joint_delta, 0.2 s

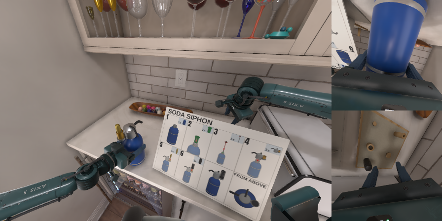R joints 113 78 -112 111 -109 80 -53, 464 -436 189, 34 -25 -91, 94 0 35, 50. L joints 57 49 -92 114 -34 -24 98, 490 38 106, 69 -70 -21, 71 70 0, 90. Torso joints 495. Base. Camera 115 -21 527, 81 -19 -56, -23 -97 0

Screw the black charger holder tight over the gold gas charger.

R475545498435605505409500 L500499500500500499500485 B500500500
